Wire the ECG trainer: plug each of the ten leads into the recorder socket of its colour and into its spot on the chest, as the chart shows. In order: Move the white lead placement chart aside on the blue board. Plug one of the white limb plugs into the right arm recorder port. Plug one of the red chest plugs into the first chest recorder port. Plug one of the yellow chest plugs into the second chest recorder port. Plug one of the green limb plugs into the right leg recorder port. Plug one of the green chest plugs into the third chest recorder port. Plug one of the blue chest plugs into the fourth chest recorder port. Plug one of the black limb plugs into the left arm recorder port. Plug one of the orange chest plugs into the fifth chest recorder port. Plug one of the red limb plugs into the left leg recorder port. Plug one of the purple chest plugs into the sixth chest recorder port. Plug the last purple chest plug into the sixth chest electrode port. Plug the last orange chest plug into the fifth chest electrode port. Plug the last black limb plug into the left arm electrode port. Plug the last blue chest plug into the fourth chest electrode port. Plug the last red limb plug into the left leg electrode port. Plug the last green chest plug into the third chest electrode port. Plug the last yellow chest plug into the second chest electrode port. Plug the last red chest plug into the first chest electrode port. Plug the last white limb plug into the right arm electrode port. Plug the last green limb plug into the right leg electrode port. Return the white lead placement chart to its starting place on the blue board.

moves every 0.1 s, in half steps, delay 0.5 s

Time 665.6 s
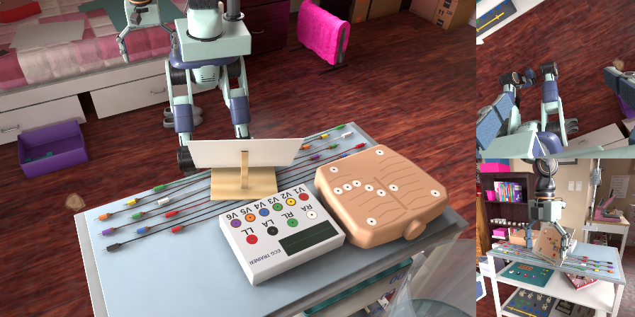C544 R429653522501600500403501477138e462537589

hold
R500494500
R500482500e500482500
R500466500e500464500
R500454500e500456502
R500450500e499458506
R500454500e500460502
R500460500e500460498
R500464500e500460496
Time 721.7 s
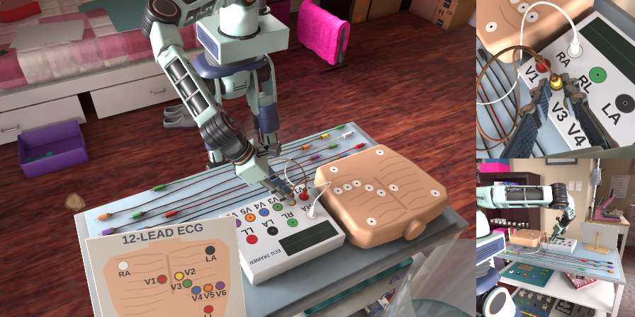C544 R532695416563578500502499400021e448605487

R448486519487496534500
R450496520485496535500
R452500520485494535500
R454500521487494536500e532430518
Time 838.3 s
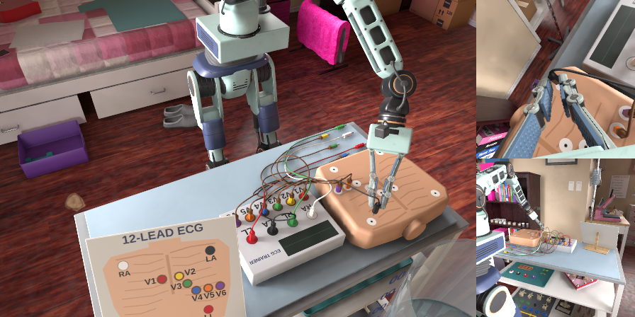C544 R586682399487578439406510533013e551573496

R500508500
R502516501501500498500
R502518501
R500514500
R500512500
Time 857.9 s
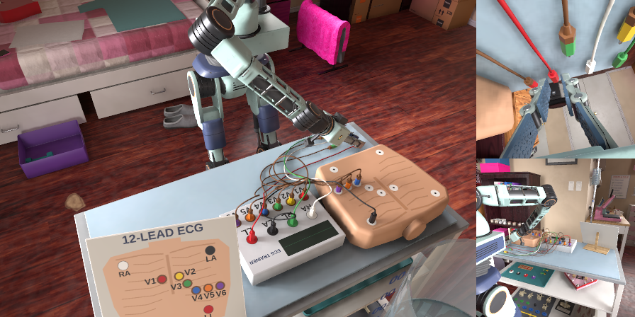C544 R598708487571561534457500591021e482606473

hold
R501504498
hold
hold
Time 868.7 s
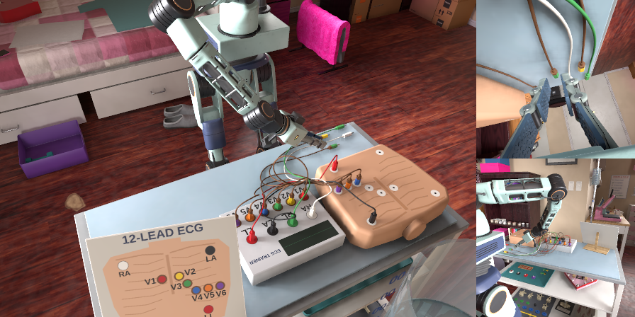C544 R564702479572561533458500591021e457596482

R517530507
R504518501e498524499
Re493512502
hold
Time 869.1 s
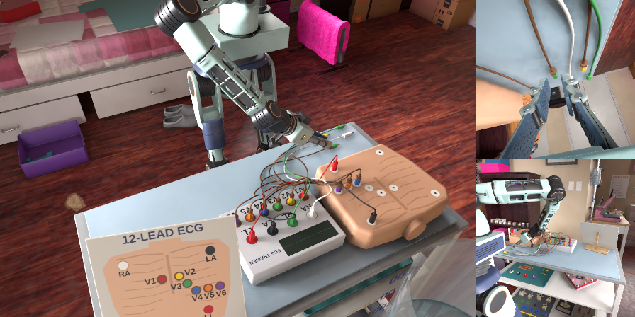C544 R570704482572561533458500591021e462599480

R500506500500500500479
hold
hold
hold
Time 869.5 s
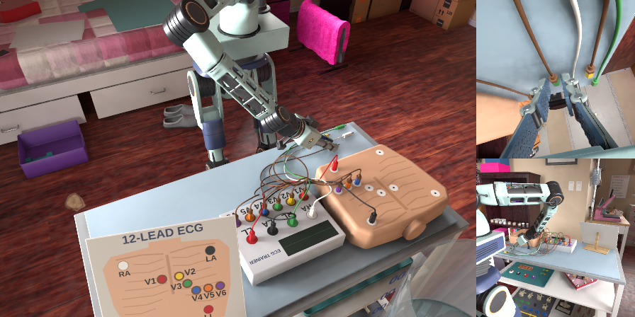C544 R576709484571562533459500591021e466604478

hold
hold
hold
hold
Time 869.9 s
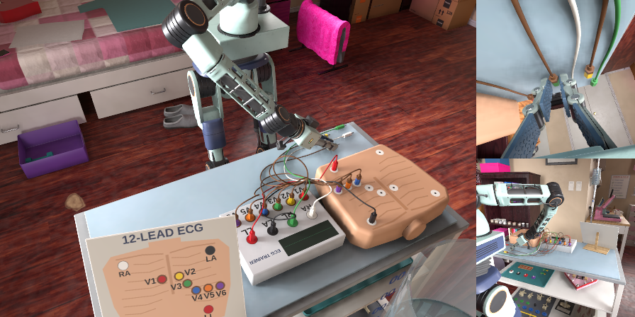C544 R576710484571562533458499591014e465604478

R497476495494498505500
R494446492488496511500
R492416491483490515500
R493408487481486521500
R498416479480484525500
R502432473480482525500
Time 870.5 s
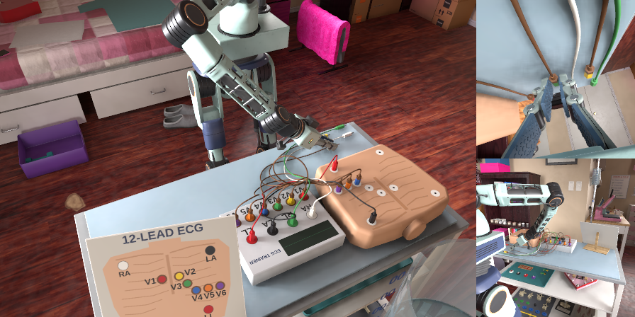C544 R576710484571562533458499591013e465604478

R506444468480482525500
R508454467479484527500
R511462466479484527500
R511466464479482527500
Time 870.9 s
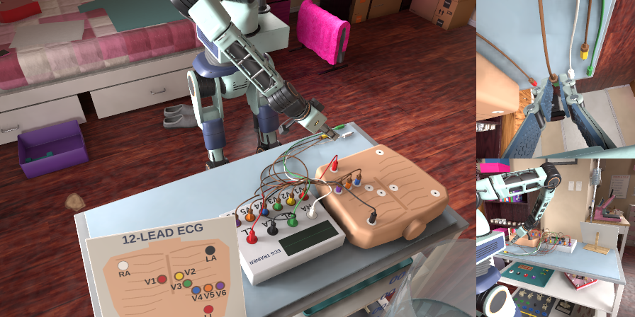C544 R574694482562573529453505588013e473579480

R512468462479482527500
R512470462478484529500e575470536
R512470462476484528500
R512472462477482526500
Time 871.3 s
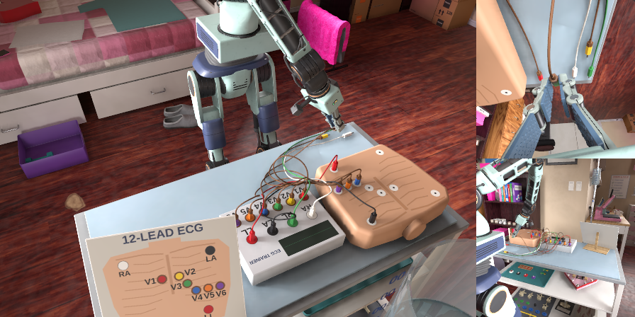C544 R575682476543587523441508580013e492556488

R513474460477482526500
R515476459475484526500
R518480457474484523500
R518482457474484523500
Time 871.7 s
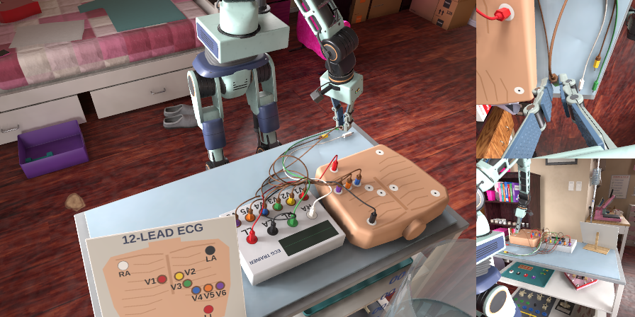C544 R577674468522597513429507570013e509547496

R516488455472484523500
R519492454471484520500
R521498452471484518500
R525504449470484516500
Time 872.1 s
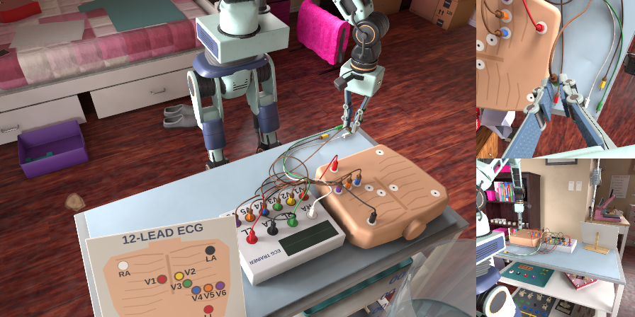C544 R580669459502600497420503559013e523544502

R525514447468484515500
R524522445466484514500e556534509
R521544441469486511500e558548502
R515562440474488509500e558560497
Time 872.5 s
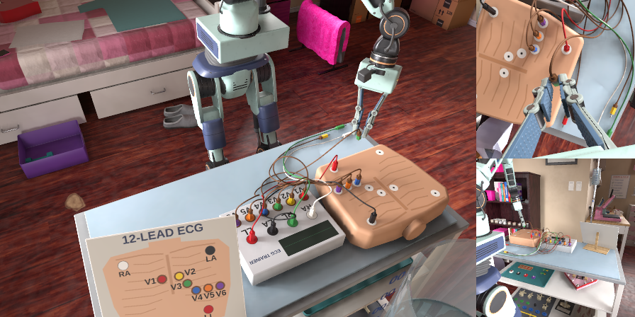C544 R584666449488596477413500549013e535546507

R506568454483492507500e545560491
R498556474493496502500
R493534487
hold
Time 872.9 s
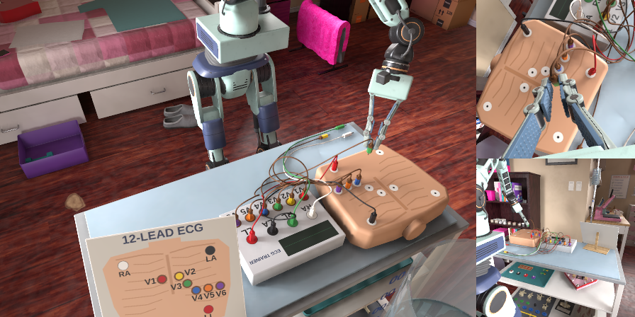C544 R589668438481586454407500538013e547552510

hold
R499500502
hold
hold
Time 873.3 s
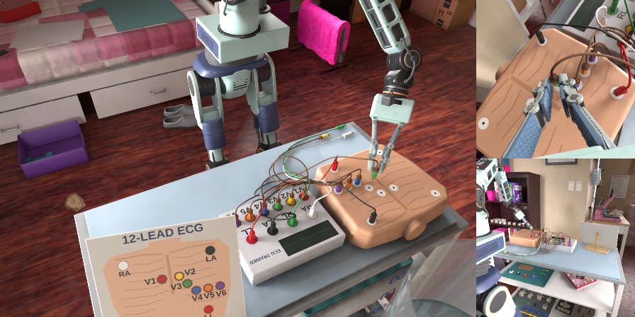C544 R591680428479579442405499533013e556564508

R500510500501500503500
R500518500
R500520500
R500516500
R500512500
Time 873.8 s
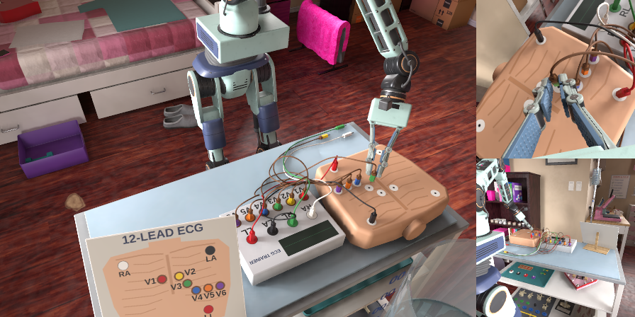C544 R591682427480579442405500532013e557564507

R500510500
R500510500
R500510500
R500508500
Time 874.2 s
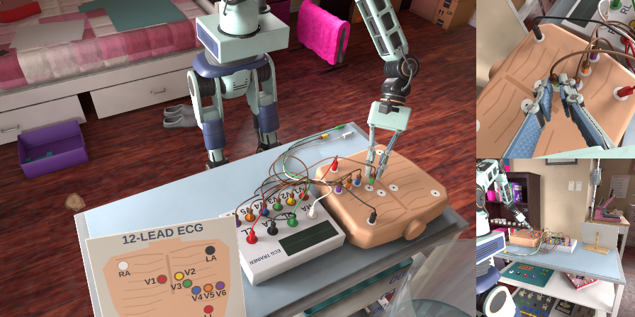C544 R591685427479579442405498532013e558567507

R500504500502500501500
hold
hold
R499512502
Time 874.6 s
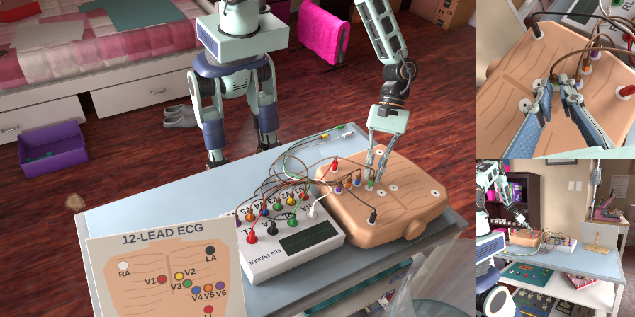C544 R591687427479579442405499532013e558568506

R499520502
R499526502
R499528504
R499528504
